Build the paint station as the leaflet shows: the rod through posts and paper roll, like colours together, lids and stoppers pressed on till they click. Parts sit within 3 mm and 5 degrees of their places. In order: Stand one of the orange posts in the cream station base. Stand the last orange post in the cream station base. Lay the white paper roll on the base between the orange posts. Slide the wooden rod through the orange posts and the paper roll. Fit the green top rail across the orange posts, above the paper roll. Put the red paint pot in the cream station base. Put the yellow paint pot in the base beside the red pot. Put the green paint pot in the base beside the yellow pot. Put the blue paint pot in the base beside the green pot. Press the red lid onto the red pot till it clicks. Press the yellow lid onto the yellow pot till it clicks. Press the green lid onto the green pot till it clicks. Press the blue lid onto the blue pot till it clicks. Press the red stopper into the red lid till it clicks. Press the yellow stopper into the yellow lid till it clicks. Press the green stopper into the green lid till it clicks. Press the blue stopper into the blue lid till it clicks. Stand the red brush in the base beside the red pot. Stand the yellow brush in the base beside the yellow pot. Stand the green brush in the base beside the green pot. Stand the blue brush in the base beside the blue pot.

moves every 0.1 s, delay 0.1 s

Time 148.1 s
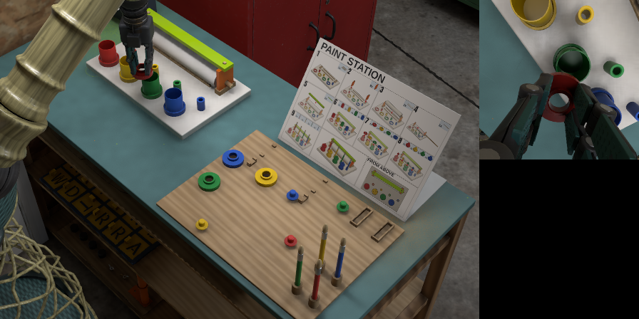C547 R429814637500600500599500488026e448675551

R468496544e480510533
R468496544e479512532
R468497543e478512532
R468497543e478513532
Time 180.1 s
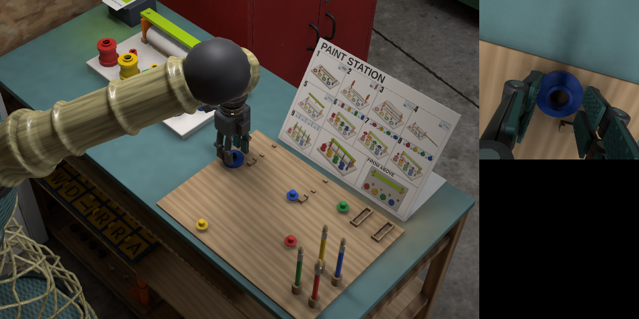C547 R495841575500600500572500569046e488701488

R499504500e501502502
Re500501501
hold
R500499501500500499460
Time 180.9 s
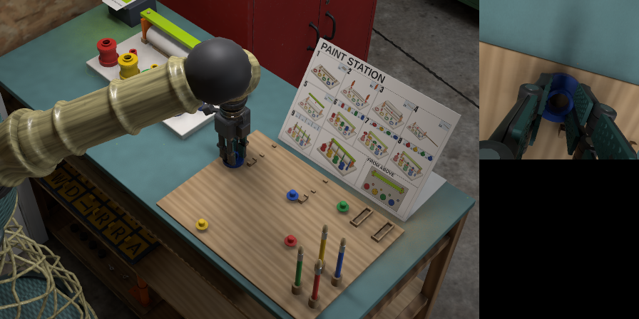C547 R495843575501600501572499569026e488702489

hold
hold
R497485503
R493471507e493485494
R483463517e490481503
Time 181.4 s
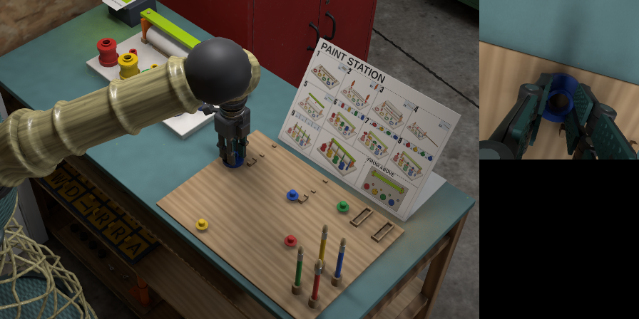C547 R494841576500600501572499569026e488700489

R474465527e489481514
R469471534e488482525
R467476537e489484530
R465480538500500500500e489487534
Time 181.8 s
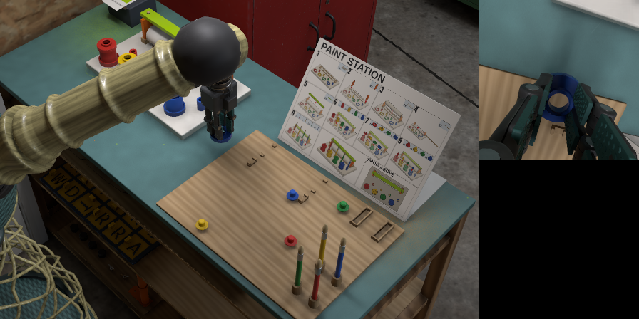C547 R485826586501600501572499569026e483692494

R464483539e488489536
R464485540e487491536
R464485540e486492536
R463485540e485492536
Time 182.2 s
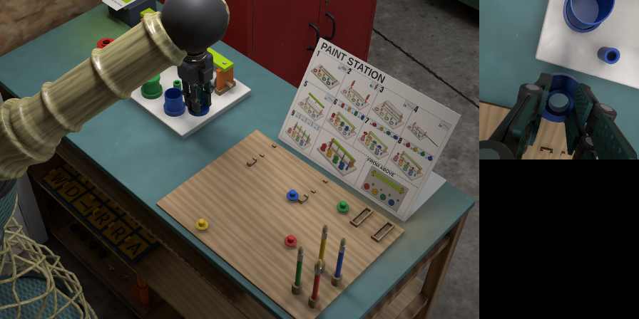C547 R470818603501600500572499569026e478686509

R464487538e485494536
R472497531
R481507521
R491507510
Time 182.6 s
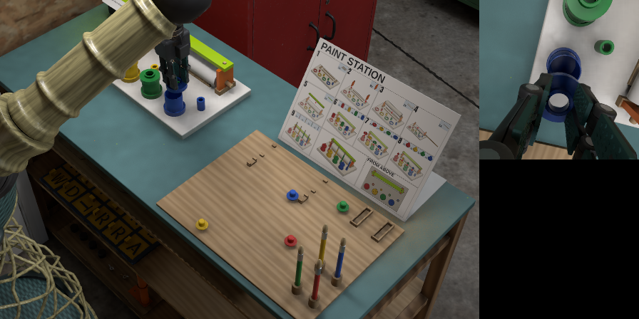C547 R454815620501600500572499569026e471684527

R498502503
hold
hold
hold
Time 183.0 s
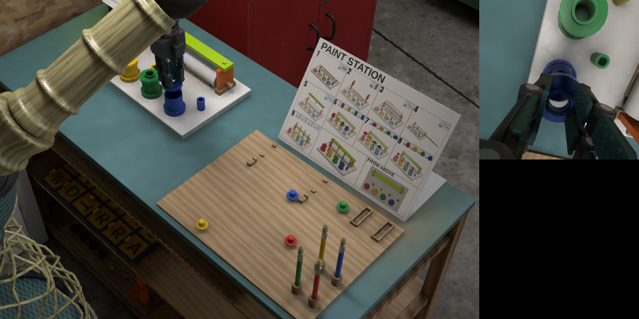C547 R453816621501600501572499569026e471684528

hold
hold
R501500499
R501500499
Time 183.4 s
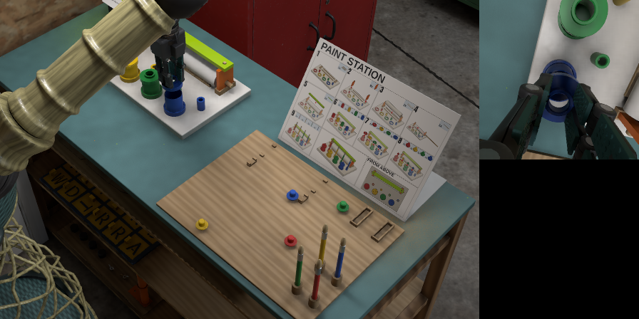C547 R453816621501600501572499569026e471684528

hold
hold
R499510501
R499519501
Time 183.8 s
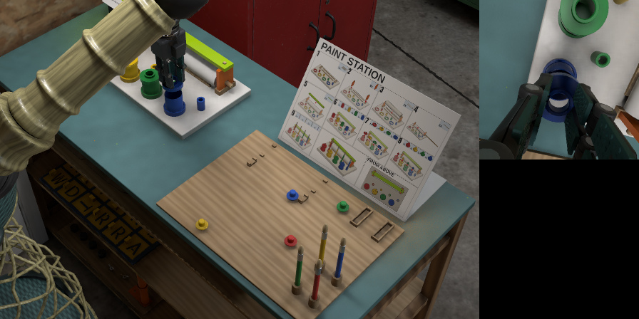C547 R453816621501600501572499569026e471684528

R500519501
R500513501500500500500e503509505
R499510500
R499510499
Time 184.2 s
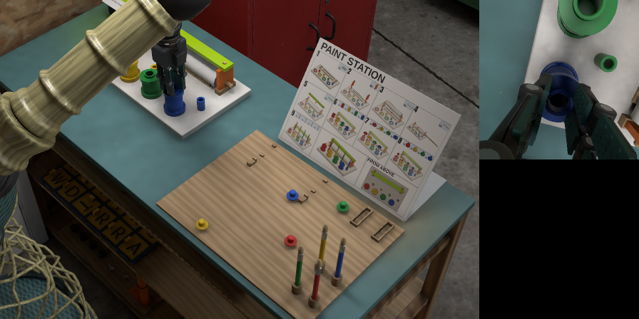C547 R453824622501600500572499569026e471688531

R499506501
R499502501
hold
hold
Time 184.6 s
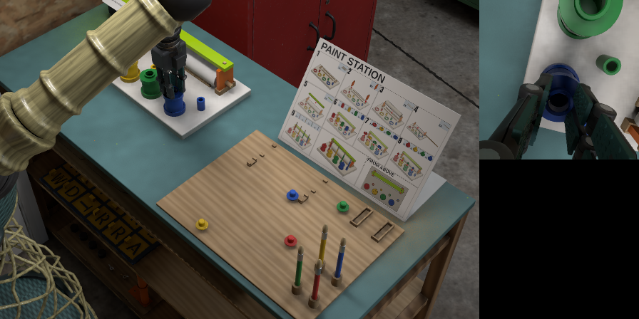C547 R453826622501600500572499569026e472689533

R500507500
R500513500
R500513499
hold
R500512500
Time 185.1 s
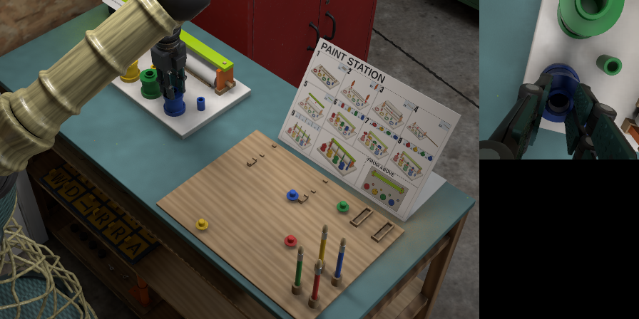C547 R453826622501600501572499569026e472690533

hold
R500511500
R500506500
R500500500
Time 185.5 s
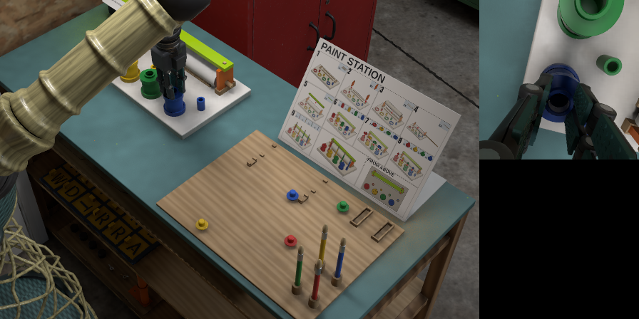C547 R453826622501600500572499569026e472690534

R500498500
R500497500500500500520
R500497499
R500497499
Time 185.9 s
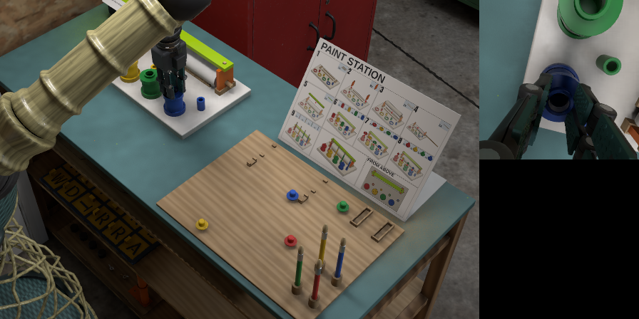C547 R453826622501600500572499569032e471689533

hold
hold
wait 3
R499500501
hold
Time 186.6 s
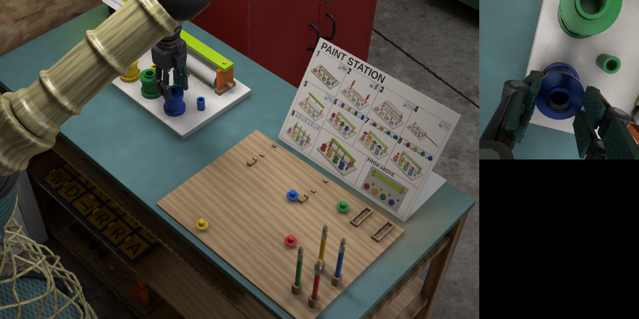C547 R453825621500600500572499569046e471689533

hold
hold
R503488495500502500500e502495489
R508478487500505500486e502488478
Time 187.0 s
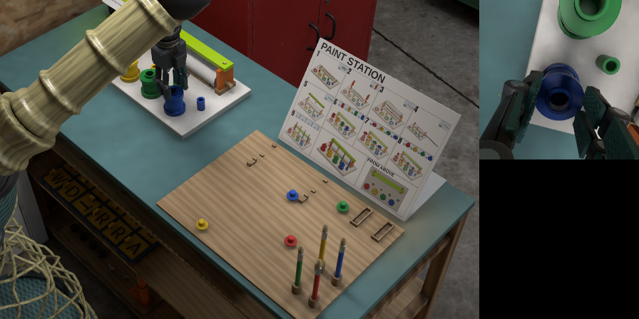C547 R453825622501600500572499569046e471689533

R517480473500511500500e503485468
R525490461500516500500e505488461
R530499456500517500500e507491459
R531503455499518500500e506493461
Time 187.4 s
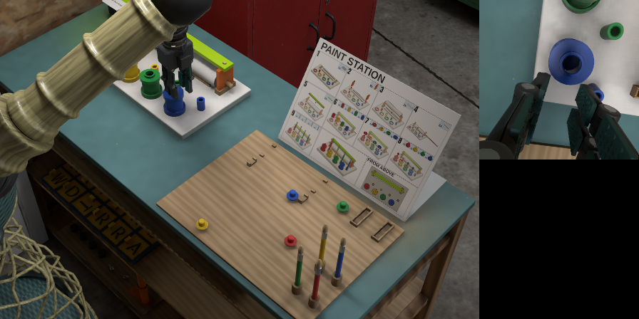C547 R460818611501600501582499557032e473683520

R530504455499518500500e505494463
R530504455499518500500e504496463
R531504454500518500500e503496462
R531505454500518500500e503497462
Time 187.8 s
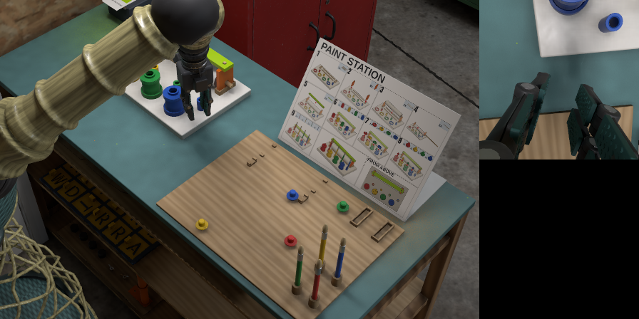C547 R475820589500600500595500531032e475681498

R530504455499518500500e502498463
R530504455499518500500e500499464
R530505455499518499500e499500465
R530504455499518499500e499500465
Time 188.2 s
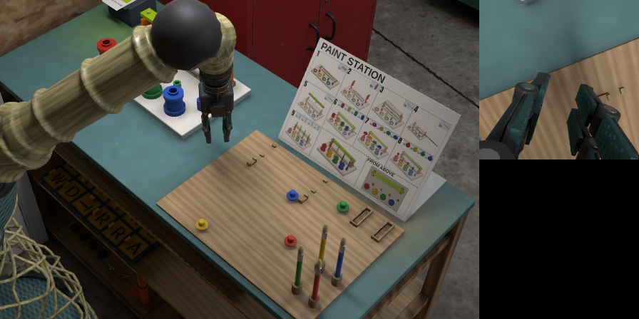C547 R486822571499600501600501507032e476680485

R530504455499518500500e498501466
R530504456499518500500e498502467
R531505456499517499500e497503468
R531504455500518499500
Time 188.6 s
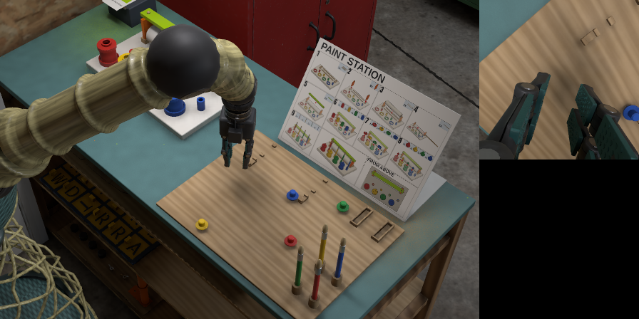C547 R499824552499600501598501480032e475682469

R531504455500518499500
R530504455499518500500e496504472
R530504456499518500500e497506472
R531504456499518499500e496506474
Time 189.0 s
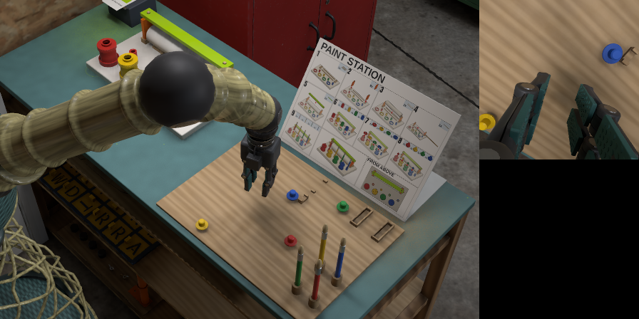C547 R512826532500600501589501455032e474684455

R531505455499517499500e496506477
R529507458499517500500e497507479
R522512468499513500500e501508488
R514516480499508499500e504508497
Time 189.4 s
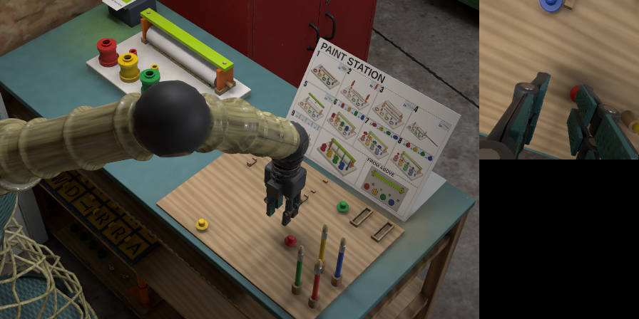C547 R526829511500600501573501431032e473689442

R507511491499504499500e503504500
Re501500502
hold
hold
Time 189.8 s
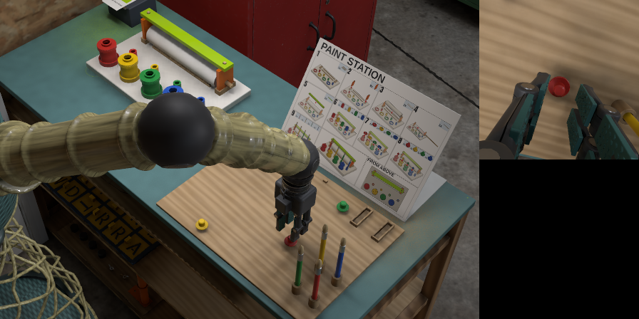C547 R529833507500600501569500428032e473690442

hold
R500500501
R499505501
R499513501
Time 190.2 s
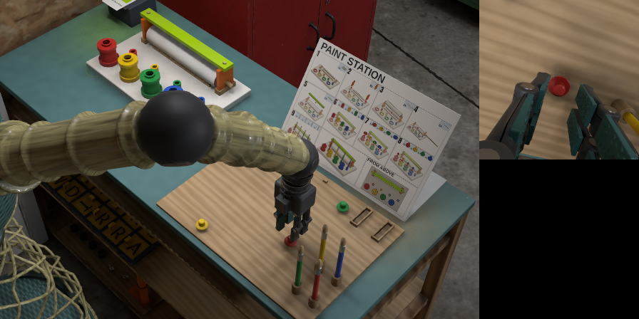C547 R529833507500600500569500428032e474690443

R500519501
R500519500
R499516500
R499511501
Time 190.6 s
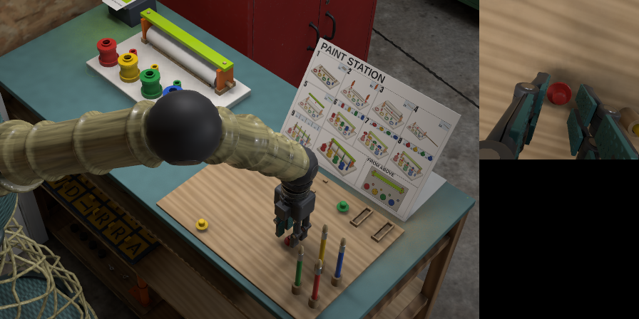C547 R529840507500600500569500428032e477693446

R499506501
hold
hold
R500499500501500500468
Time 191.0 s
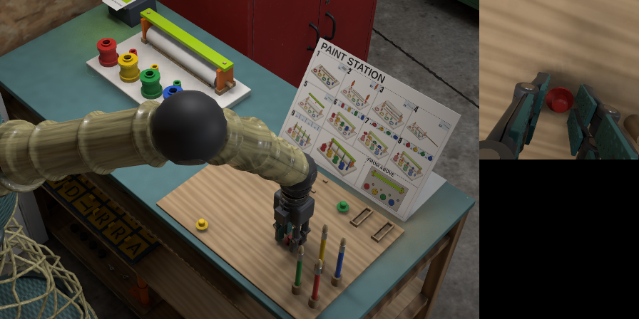C547 R529844507500600500569500428032e478695448

hold
hold
hold
R499500500
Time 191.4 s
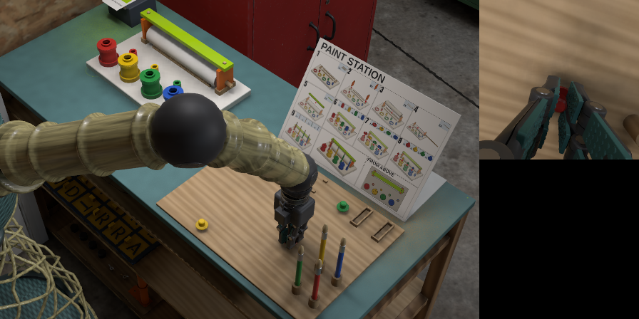C547 R529843507500600501569501428011e478695447

hold
R499499500
hold
hold
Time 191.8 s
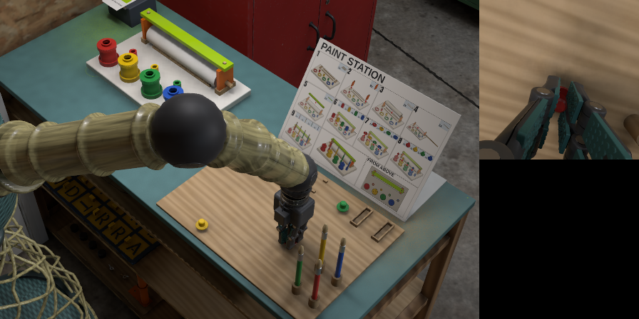C547 R529844507500600501569501428011e478695447

hold
hold
hold
R499499501
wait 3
R497485504e494493495
R493471510e489484495
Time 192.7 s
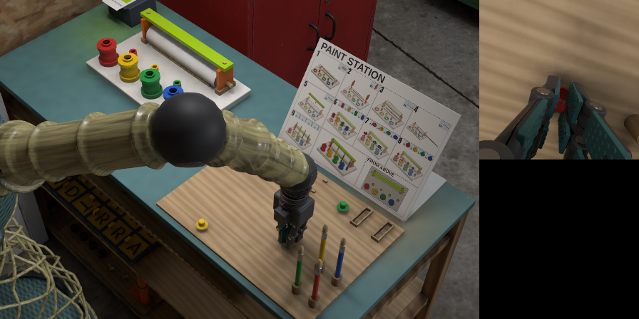C547 R529843507500600501569501428011e478695447

R483466522e488477506
R474471534e490476517
R468479541e493477526
R466485542e496480531
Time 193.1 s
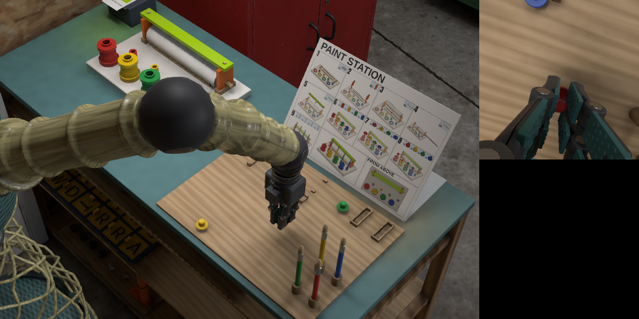C547 R523831516501600501569500428011e473686449

R465491543e498483535
R466494544e498486537
R466495545e497487539
R465494545e496488539
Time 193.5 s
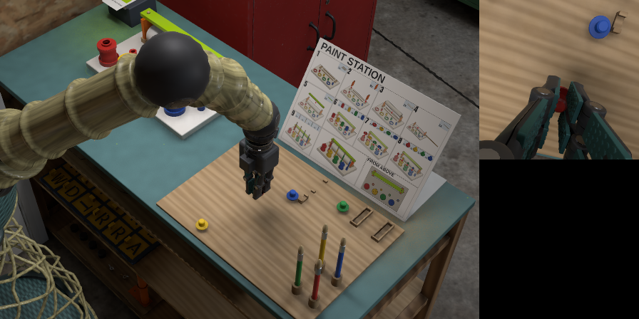C547 R508827534501600501569500428011e472678465

R465494545e495489541
R465495545e494490541
R465495545e493491541
R465495545e492492540
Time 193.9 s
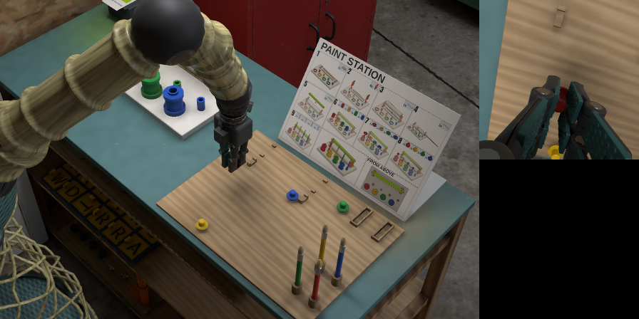C547 R492824557501600501569500428011e468671489

R466494545
R466494545
R466495545e488495539
R466495545e488497537
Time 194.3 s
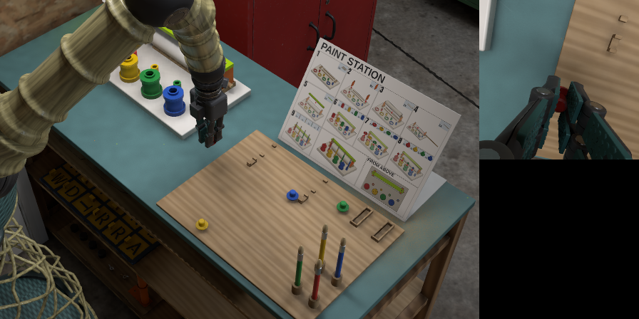C547 R477822576500600501569500428011e463667507

R466495544e487498537
R466495544e486498537
R466494544e485499536
R466494545e484500535
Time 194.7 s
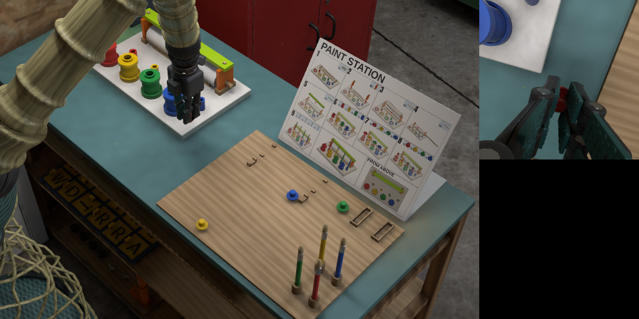C547 R462820595500600501569500428011e456666524

R465495545e483502535
R465495544e483503534
R466494544
R466494544
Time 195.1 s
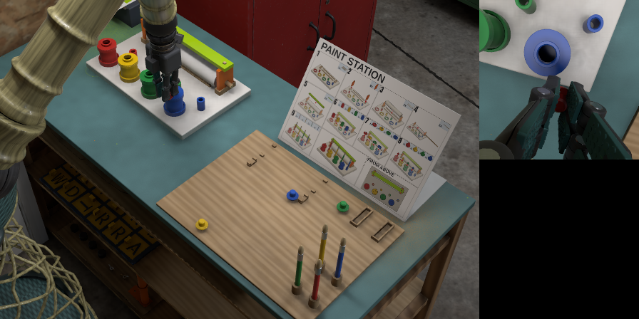C547 R449818612500600501569500428011e450667536

R466495545
R466495545e483508531
R466495544e484509530
R466495545e481509530
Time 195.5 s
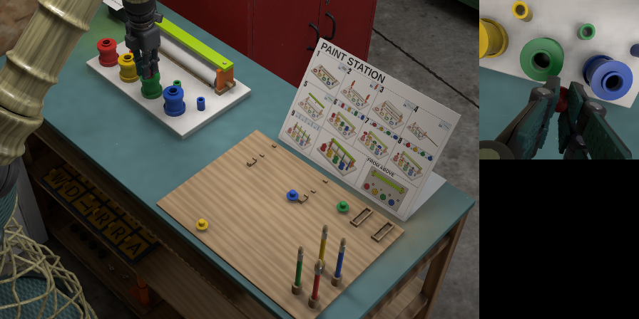C547 R434815631500600501569500428011e442669551

R465495545e479510531
R466496544e479511530
R466495544e478511529
R466495544e478513529
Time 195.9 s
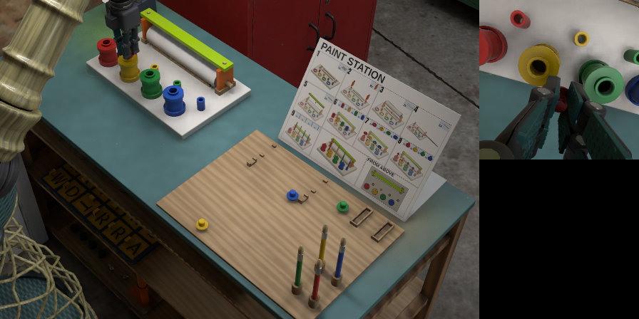C547 R420813651500600501569501428010e433673564

R466496545e477514529
R467498543e478516528
R474505533
R482512522
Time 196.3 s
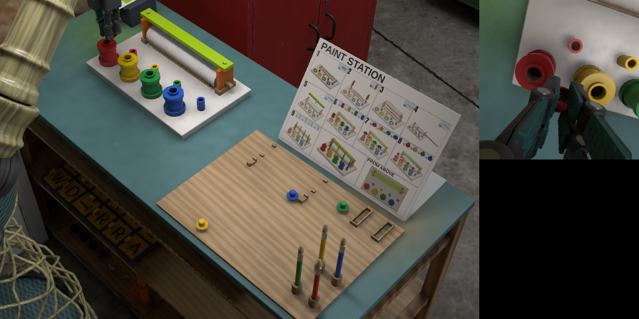C547 R405812670500600501569501428010e423679577

R492509511
hold
hold
R500500499
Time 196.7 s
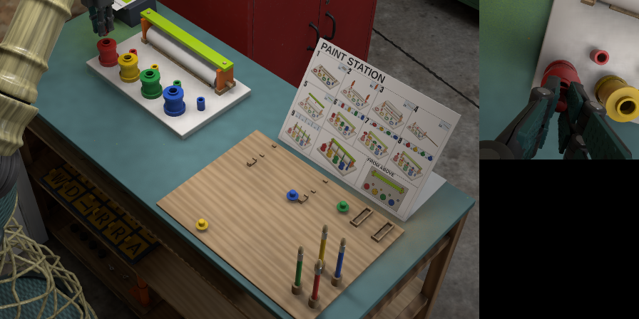C547 R401815676500600501569501428010e420684582

hold
hold
R501500499
R502500499
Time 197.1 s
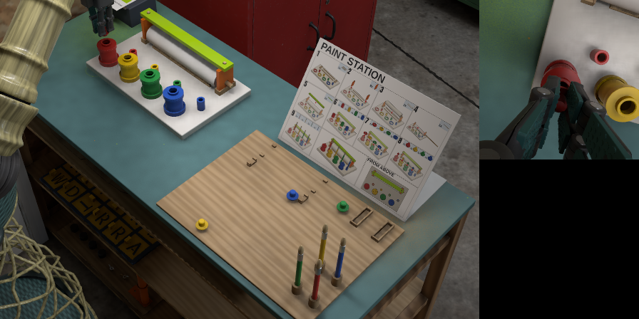C547 R401815676500600501569501428010e420684582

hold
hold
hold
R500508499
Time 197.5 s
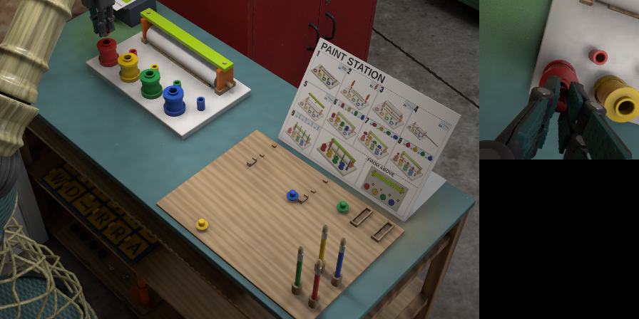C547 R401815676500600501569501428010e420684582

R500515499
R499515500
R499510500
R500509499e505508503
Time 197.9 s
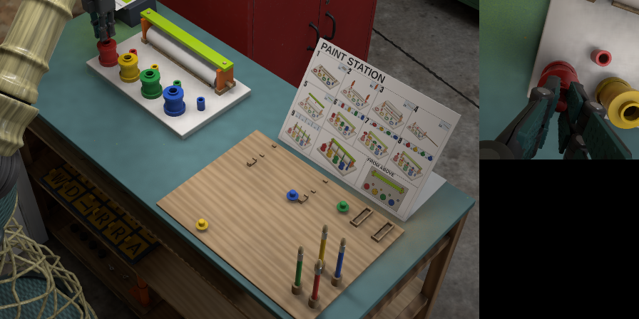C547 R401820676500600501569501428010e419686584

R500509500e509510502
R500506501e506506501
hold
hold
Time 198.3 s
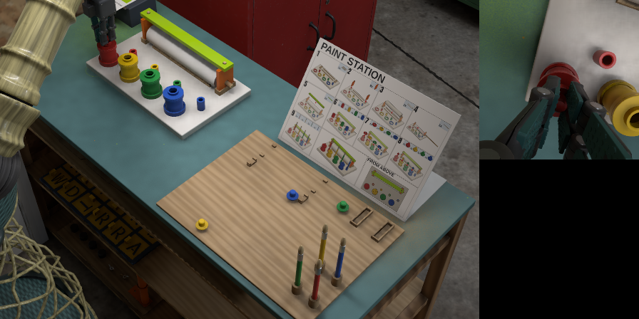C547 R401823676500600501569501428010e422689585

hold
R500502500
R500505500
R500509500
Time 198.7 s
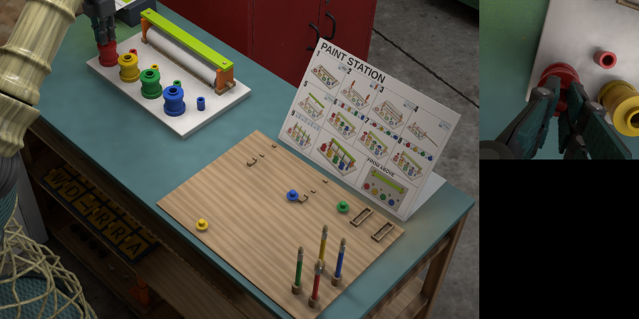C547 R401823676500600501569501428010e422689585

R500513499
R500516499
R500516500
hold
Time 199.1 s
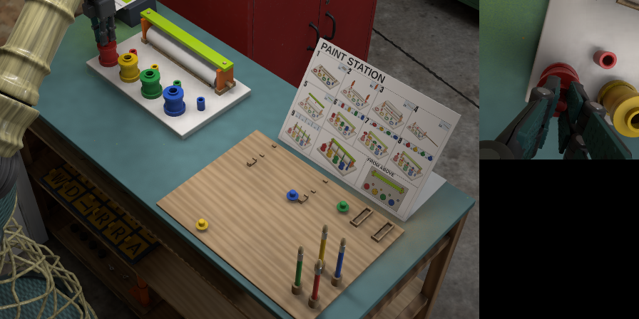C547 R401823676500600502569501428010e421689585

hold
R499510500
R499504500
R499499500
R500494499
